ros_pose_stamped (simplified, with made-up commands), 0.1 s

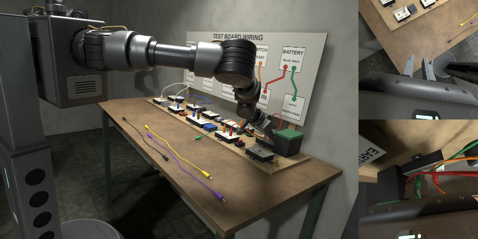R 621 -620 56, 63 -38 -67, 52 85 1, 11. L 466 348 274, 26 -46 -85, -87 -50 0, 21. Base. Camera -312 -886 415, 72 61 -33, 66 -75 6
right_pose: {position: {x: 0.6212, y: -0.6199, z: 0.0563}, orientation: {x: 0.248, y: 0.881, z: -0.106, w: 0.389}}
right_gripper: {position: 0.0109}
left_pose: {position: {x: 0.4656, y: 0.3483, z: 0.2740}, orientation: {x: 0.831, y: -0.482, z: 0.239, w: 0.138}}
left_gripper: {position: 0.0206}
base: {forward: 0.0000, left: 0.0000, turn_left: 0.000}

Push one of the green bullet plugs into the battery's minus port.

right_pose: {position: {x: 0.6213, y: -0.6199, z: 0.0542}, orientation: {x: 0.249, y: 0.882, z: -0.103, w: 0.387}}
right_gripper: {position: 0.0259}
left_pose: {position: {x: 0.4663, y: 0.3479, z: 0.2739}, orientation: {x: 0.831, y: -0.482, z: 0.239, w: 0.138}}
